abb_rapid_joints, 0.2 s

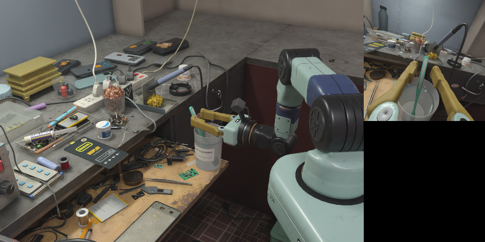R joints 100 82 97 126 90 1, 174 -411 137, 70 -72 0, -72 -70 0, 30. Torso joints 635. Camera 382 416 616, -16 -85 -49, -98 20 -3
MoveAbsJ [99.5,81.8,97.2,126.3,89.6,1.0], vmax, fine, tool0;
g_MoveTo 30.4;
Set_torso [635.2];

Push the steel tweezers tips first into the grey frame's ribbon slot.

MoveAbsJ [102.2,78.9,102.6,123.6,90.6,-1.0], vmax, fine, tool0;
